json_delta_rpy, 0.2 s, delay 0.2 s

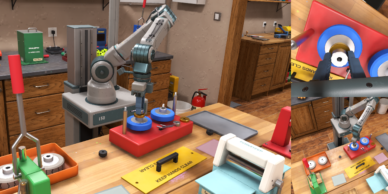R 440 -61 145, 0 0 -100, -59 81 0, 30. Base. Camera 1319 -788 599, -72 61 -33, 63 77 7

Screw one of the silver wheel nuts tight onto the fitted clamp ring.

{"arm": {"position": {"x": 0.1, "y": 0.0, "z": 0.0}, "rotation": {"roll": 0.2, "pitch": 0.4, "yaw": -5.4}, "grip": 0.38}}
